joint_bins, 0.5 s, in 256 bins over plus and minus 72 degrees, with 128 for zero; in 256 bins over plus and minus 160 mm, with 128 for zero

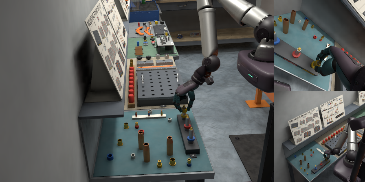R joints 53 65 33 137 7 -48 -48, 383 -49 84, 0 1 -100, 100 -6 0, 19, tips 15 29 125, 24 63 125, 7 63 125, -11 42 56, -22 42 51. Torso joints 878. Base. Camera 650 1075 753, -5 -89 -45, -100 8 -6

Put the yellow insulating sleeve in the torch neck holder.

128 134 127 126 126 126 127 11 128 128 128 128 128 128 128 128 128 128 128 128 128 128 128 128 128 128 128
